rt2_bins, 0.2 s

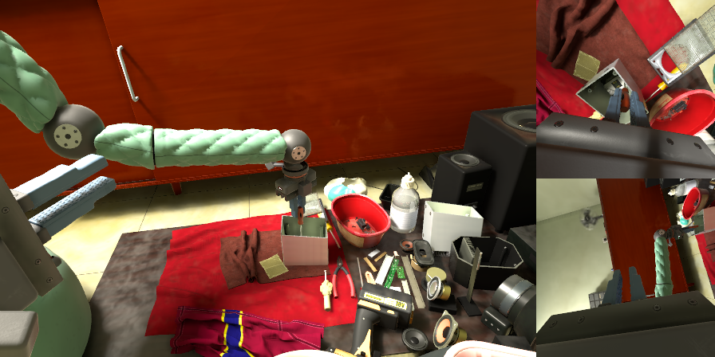R 590 -212 598, 51 86 0, 0 0 -100, 14. L 824 283 148, 0 0 -100, 82 57 0, 16. Camera 756 -497 749, -1 85 -52, 99 -6 -10

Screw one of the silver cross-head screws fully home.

0 128 128 128 128 128 128 222 128 128 126 128 128 128 240
